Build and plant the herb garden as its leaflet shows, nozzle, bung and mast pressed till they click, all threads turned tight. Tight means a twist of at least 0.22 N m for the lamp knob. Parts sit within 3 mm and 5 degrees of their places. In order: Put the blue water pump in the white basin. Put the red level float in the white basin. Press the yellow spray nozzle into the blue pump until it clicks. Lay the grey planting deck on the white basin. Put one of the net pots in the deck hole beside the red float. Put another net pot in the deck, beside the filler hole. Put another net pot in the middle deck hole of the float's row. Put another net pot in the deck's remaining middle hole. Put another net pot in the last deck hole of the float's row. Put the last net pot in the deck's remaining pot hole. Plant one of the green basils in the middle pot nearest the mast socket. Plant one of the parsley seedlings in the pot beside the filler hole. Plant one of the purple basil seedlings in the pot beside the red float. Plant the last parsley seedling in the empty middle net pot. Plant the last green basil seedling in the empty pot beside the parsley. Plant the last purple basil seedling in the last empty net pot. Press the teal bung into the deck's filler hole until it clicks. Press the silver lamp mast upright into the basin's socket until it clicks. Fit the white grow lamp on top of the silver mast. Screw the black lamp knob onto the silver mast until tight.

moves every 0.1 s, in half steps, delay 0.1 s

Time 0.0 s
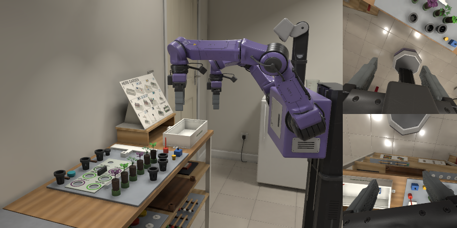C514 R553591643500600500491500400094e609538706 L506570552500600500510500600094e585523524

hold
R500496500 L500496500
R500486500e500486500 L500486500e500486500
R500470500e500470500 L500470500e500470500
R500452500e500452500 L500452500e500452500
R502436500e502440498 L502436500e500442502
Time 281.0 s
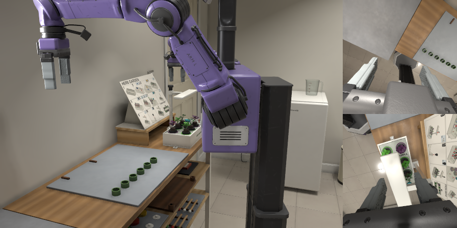C514 R506566695501600500411501546060e571543653 L416537479500600500508500600094e496489453

hold
hold
hold
hold
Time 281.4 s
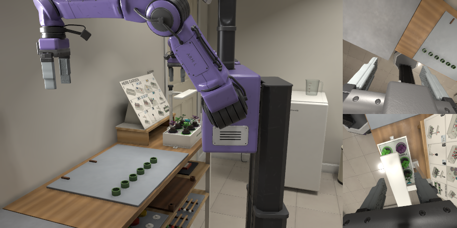C514 R506566695501600500411501546060e571543653 L416536480500600500508500600094e496489453

hold
hold
hold
hold
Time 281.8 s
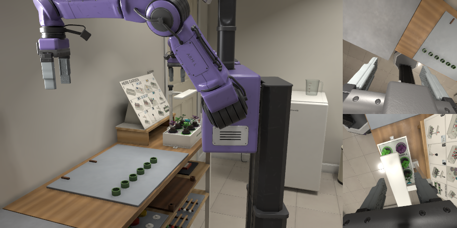C514 R506566695501600500411501546060e571543653 L416537480500600500508500600094e496489453

done
